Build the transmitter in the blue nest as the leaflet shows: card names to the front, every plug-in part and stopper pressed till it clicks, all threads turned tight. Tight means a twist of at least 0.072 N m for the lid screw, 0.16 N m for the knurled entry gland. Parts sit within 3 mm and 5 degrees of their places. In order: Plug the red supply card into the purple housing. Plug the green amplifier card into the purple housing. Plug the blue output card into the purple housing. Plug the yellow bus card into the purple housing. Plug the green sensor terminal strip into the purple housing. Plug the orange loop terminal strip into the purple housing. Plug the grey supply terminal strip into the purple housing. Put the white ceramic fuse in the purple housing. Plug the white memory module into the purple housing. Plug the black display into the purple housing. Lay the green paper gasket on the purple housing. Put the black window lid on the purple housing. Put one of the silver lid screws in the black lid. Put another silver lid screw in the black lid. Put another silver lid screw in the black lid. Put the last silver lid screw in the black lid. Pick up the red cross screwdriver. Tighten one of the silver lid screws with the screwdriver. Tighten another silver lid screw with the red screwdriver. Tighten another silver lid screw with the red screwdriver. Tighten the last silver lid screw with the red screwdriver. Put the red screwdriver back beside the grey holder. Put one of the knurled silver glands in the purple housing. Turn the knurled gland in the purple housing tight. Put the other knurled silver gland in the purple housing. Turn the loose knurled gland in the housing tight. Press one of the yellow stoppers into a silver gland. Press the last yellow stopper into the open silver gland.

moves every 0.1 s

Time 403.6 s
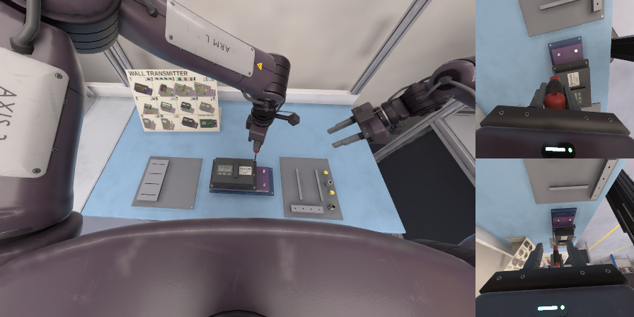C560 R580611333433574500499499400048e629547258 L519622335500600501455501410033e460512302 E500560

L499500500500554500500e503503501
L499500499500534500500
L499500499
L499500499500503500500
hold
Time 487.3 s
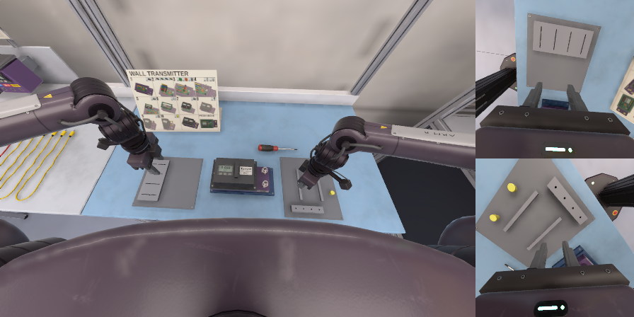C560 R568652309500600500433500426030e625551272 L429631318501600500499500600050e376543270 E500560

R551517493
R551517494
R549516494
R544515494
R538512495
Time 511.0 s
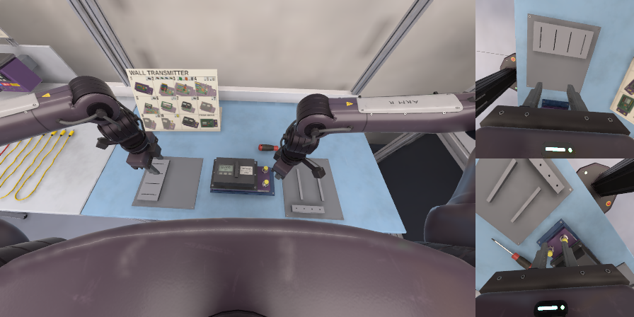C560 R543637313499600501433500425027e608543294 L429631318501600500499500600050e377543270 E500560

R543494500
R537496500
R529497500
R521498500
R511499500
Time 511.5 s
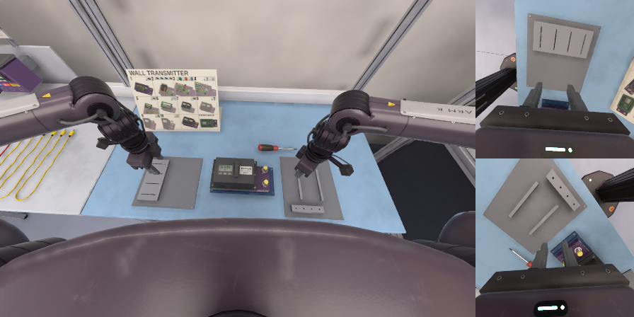C560 R559636314499600501433500425027e620543280 L429631318500600500499500600050e376543270 E500560

hold
hold
R500499499
hold
hold
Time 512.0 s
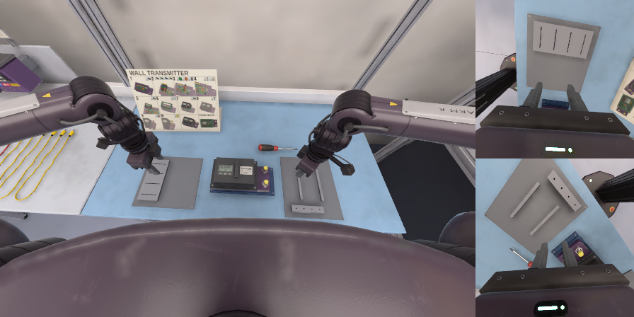C560 R560636314500600501433500425027e621543279 L429631318500600500499500600050e377543270 E500560

hold
hold
hold
hold
hold
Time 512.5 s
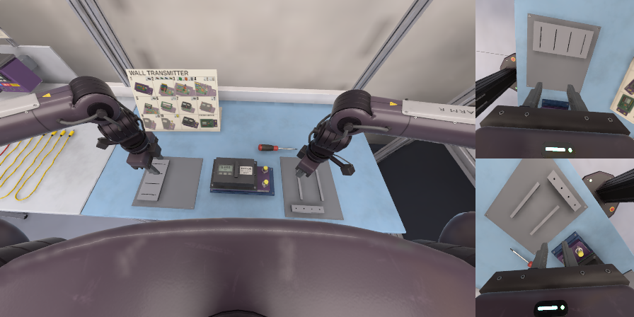C560 R560636314500600501433500425027e621543279 L429631318500600500499500600050e376543270 E500560

done
